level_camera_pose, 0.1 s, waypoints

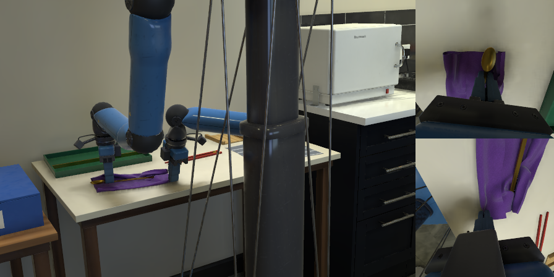R -133 547 1556, -12 97 22, -47 -26 84, 2. L -349 551 1571, 0 100 1, -20 0 98, 8. Base. Camera 568, -1 26 97, 100 4 0
R467637639488597522453474584002 L413638643500600501480500598008 B500500500

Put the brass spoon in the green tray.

R467637639487597522453474584000 L410638642500600500479500598000
